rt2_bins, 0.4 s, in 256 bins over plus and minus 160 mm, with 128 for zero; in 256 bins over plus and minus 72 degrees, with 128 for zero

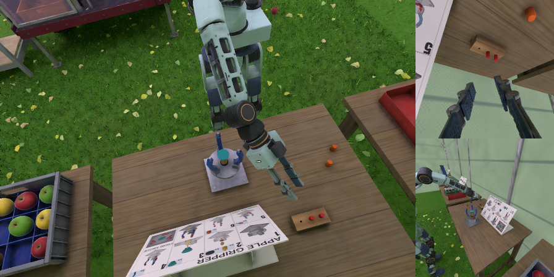R 797 -37 1040, 64 40 -66, -67 72 -21, 42. Base. Camera 958 -258 1725, -51 2 -86, 23 96 -12

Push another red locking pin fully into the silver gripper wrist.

0 145 147 76 143 139 113 178 128 128 128
